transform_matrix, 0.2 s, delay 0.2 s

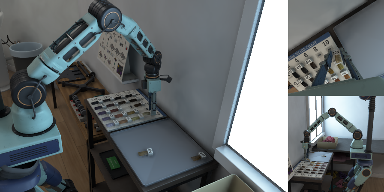R 589 79 65, 6 -3 -100, -28 -96 1, 31. Base. Camera -31 -864 760, 45 75 -48, 87 -49 5
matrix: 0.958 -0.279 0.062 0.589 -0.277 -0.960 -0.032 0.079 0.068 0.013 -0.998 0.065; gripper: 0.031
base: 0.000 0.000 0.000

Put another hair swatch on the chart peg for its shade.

matrix: 0.997 -0.030 0.071 0.606 -0.030 -1.000 -0.010 0.103 0.072 0.007 -0.997 0.057; gripper: 0.000
